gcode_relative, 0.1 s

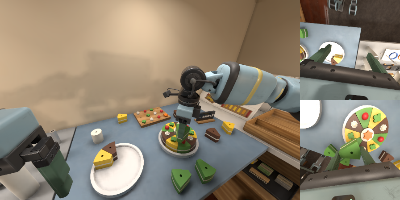R 494 -239 142, 0 0 -100, 73 -69 0, 59. L 340 133 244, 0 0 -100, 0 100 0, 110. Base. Head -16 25. Camera 228 -26 419, 87 -25 -42, -28 -96 0

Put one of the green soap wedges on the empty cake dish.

T1 G91 G1 X8.1 Y27.7 Z0.3 A0.0 B0.0 C3.2 S52.9
